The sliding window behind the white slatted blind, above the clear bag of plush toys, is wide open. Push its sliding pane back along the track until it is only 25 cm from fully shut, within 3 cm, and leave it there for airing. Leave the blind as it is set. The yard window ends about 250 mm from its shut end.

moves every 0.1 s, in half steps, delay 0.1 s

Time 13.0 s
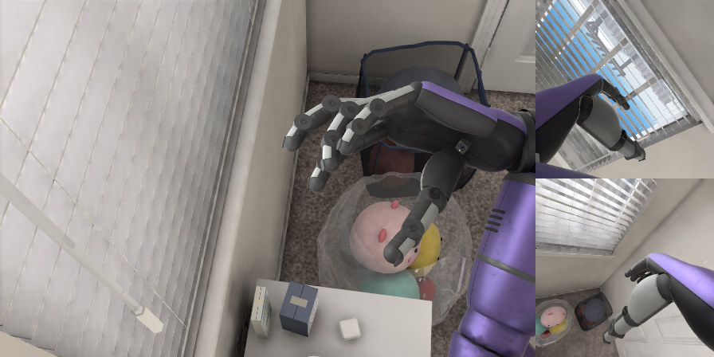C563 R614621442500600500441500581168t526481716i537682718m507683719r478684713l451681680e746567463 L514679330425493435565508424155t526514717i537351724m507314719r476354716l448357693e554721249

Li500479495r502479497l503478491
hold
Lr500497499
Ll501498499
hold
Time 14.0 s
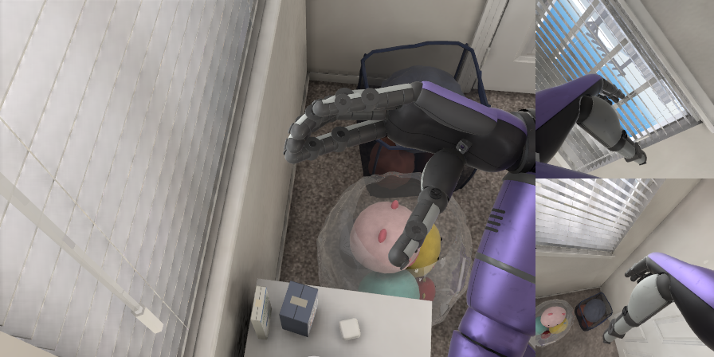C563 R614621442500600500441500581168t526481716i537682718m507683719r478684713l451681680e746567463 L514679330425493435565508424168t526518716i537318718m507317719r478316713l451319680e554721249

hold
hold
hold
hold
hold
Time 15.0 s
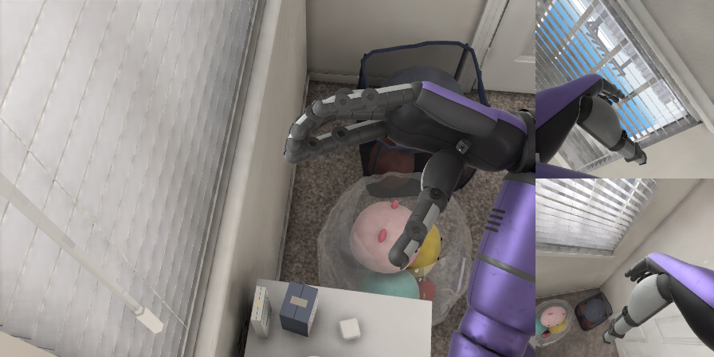C563 R614621442500600500441500581168t526481716i537682718m507683719r478684713l451681680e746567463 L514679330425493435565508424168t526518716i537318718m507317719r478316713l451319680e554721249

hold
hold
hold
hold
hold
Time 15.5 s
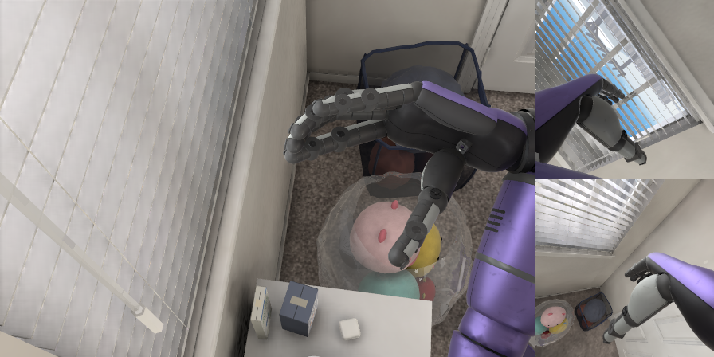C563 R614621442500600500441500581168t526481716i537682718m507683719r478684713l451681680e746567463 L514679330425493435565508424168t526518716i537318718m507317719r478316713l451319680e554721249

hold
hold
hold
hold
hold
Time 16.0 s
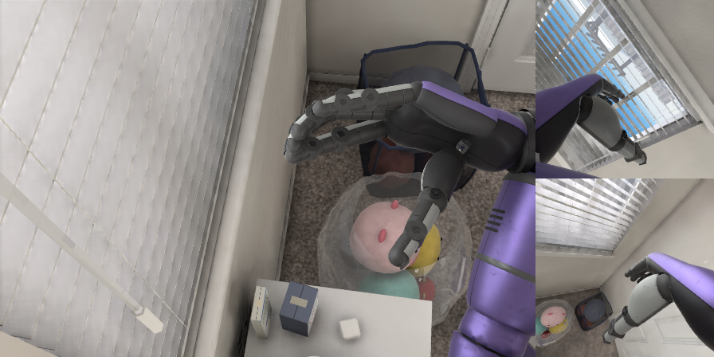C563 R614621442500600500441500581168t526481716i537682718m507683719r478684713l451681680e746567463 L514679330425493435565508424168t526518716i537318718m507317719r478316713l451319680e554721249

done
